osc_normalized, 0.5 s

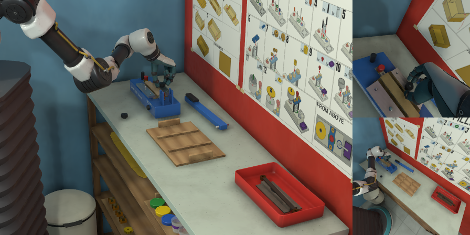R 530 -501 77, 0 0 -100, 75 -66 0, 28, tips 15 25 124, 23 68 125, 6 68 125, -10 40 66, -22 39 59. Base. Camera -1464 -777 859, 90 10 -42, 11 -99 0

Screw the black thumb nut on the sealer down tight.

[0.000, 0.000, -0.002, 0.000, 0.000, 0.000, 0.61, -0.001, 0.032, 0.000, -0.002, -0.029, 0.000, 0.000, -0.032, 0.000, 0.000, 0.000, 0.000, 0.000, 0.000, 0.000, 0.000, 0.000, 0.000]
